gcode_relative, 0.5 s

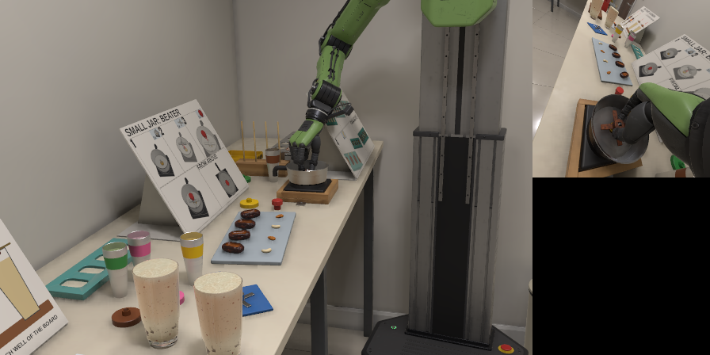R 283 -351 73, 0 0 -100, 93 -36 0, 7, tips 15 30 124, 16 62 125, 6 44 66, -10 41 58. Base. Camera 1714 226 510, -86 -42 -28, -43 90 -5

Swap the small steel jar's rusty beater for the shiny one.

G91 G1 X3.3 Y2.2 Z60.9 A3.5 B-1.6 C5.7 S0.0
M100 (middle) 0.1 1.1 -2.0
M100 (ring) 0.0 2.7 -2.3
